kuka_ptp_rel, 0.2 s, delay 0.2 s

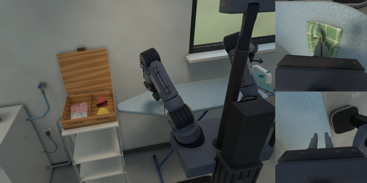R joints -45 41 -98 104 -147 -72 46, 375 -363 1042, 0 9 -100, -97 24 2, 22. L joints 2 36 -8 106 30 43 -30, 451 137 913, 2 -58 -82, -2 82 -58, 2. Torso joints 539. Base. Camera -673 525 1745, 84 -13 -53, -19 -98 -7

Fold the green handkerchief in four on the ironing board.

L: PTP_REL {A1 0.81, A2 0.01, A3 0.39, A4 0.23, A5 0.40, A6 -0.23, A7 -1.06}
L: GRIP(0.0)
